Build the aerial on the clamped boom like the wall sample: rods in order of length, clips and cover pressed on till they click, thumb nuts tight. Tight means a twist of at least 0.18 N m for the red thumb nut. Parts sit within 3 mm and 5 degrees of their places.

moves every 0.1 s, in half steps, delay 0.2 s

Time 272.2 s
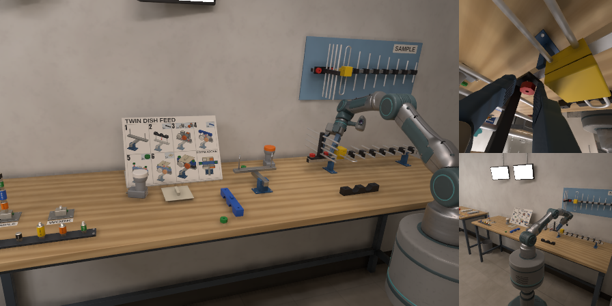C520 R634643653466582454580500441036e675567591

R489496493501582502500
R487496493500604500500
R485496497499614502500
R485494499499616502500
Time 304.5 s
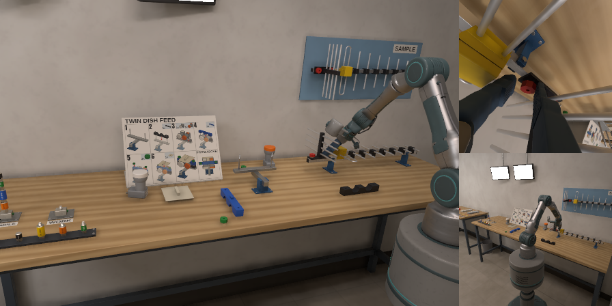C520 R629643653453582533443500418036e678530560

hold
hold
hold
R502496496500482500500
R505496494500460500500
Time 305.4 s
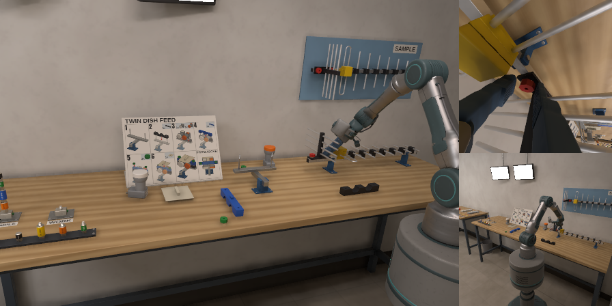C520 R630643652446582519467500406036e680533564

R506498500500454500500
R504498500500478500480
R500496498500492500500
hold
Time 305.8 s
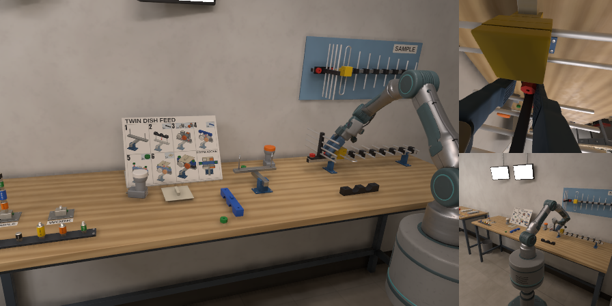C520 R632643652443582492514500401036e682543575

hold
hold
hold
R499498496502504500500
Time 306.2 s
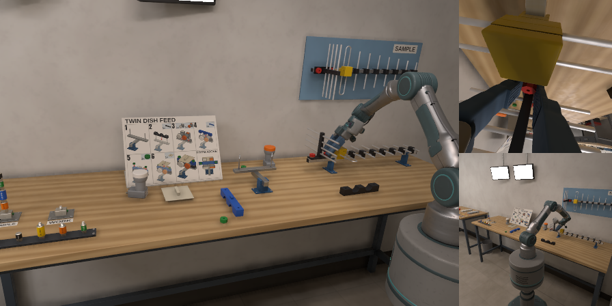C520 R632643652443582489518499402025e682544576

R496498497502520500500
R494498497502536500500
R494498499502544500500
R494498500502542500500
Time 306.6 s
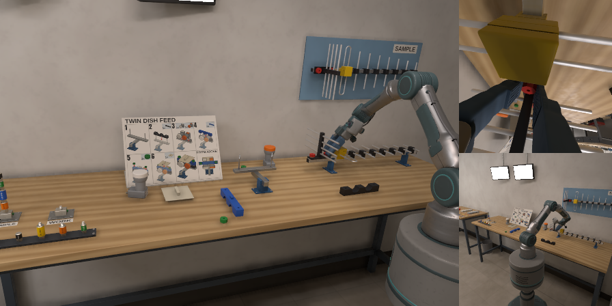C520 R632643652443582492512499401024e682543575

R496498498500528500500
hold
hold
R498496498500502500512
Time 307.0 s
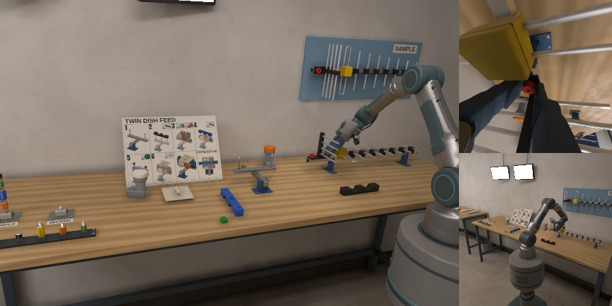C520 R631643652443582508486500401024e681537569

hold
hold
hold
R500496498
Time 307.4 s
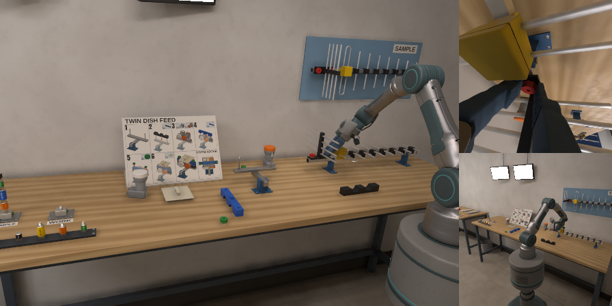C520 R631643652443582508485499401032e681537569

R499498496
R499498494
R499496494
hold
hold
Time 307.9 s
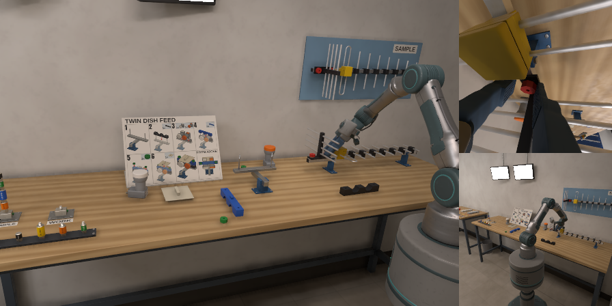C520 R631643652443582508484499401036e681537569

hold
hold
R500498498502502500480
hold
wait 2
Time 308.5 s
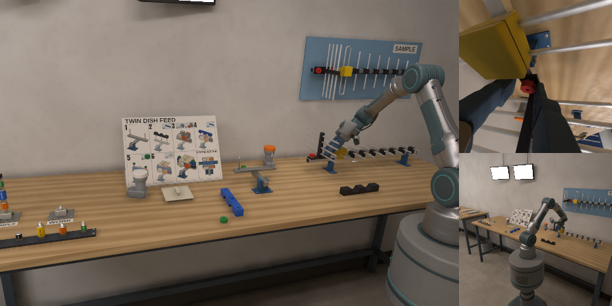C520 R631643652443582509484500401036e681536568

R501496494
hold
R501496494500502500500
R499496494500516500500
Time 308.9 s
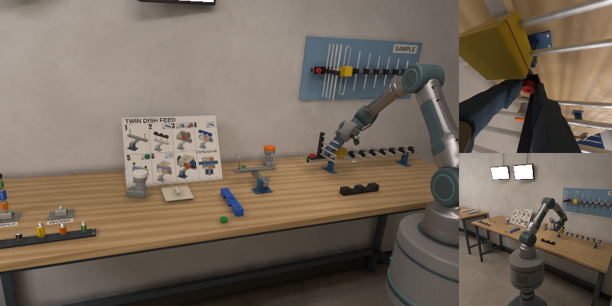C520 R631643652443582509484500401025e681536568

R497496496500530502500
R495496497500538502500
R495496497501538502500
R496496495500526500500
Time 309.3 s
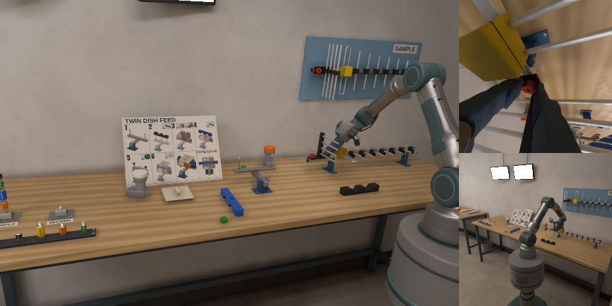C520 R630643653445582517471500404025e681535566

hold
hold
R499496494501504502511
hold
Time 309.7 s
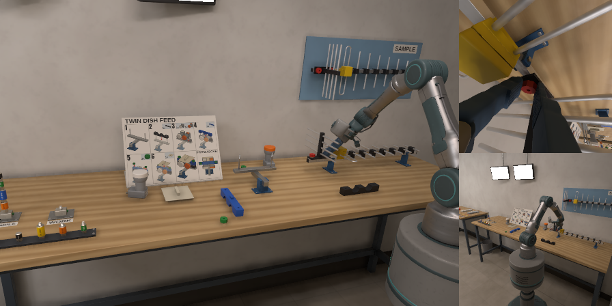C520 R630643653448582524458500409025e680532563

hold
hold
hold
R498498496500500500500
